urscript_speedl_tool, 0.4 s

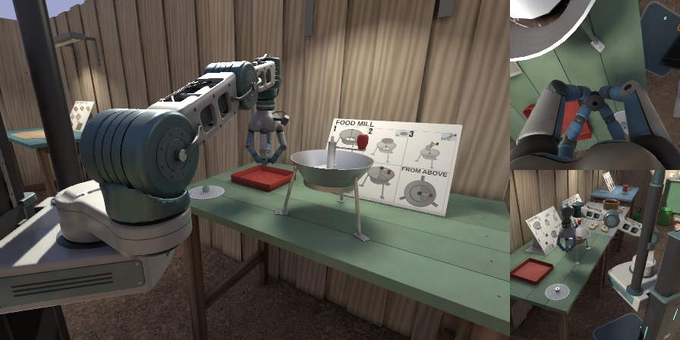R 33 214 840, 0 100 -1, -98 0 17, 26, tips 0 -23 156, 23 0 157, 0 22 157, -22 0 157. Base. Camera 373, 0 29 96, 100 1 0

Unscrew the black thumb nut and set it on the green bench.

speedl(in_tool([-0.014, 0.067, 0.216, 0.01, -0.01, 0.52]), a=5)
rq_move(237)
set_thumb([0.000, 0.000, 0.000])
set_index([0.000, 0.000, 0.000])
set_middle([0.000, 0.000, 0.000])
set_ring([0.000, 0.000, 0.000])
set_base([0.000, 0.000, 0.000])
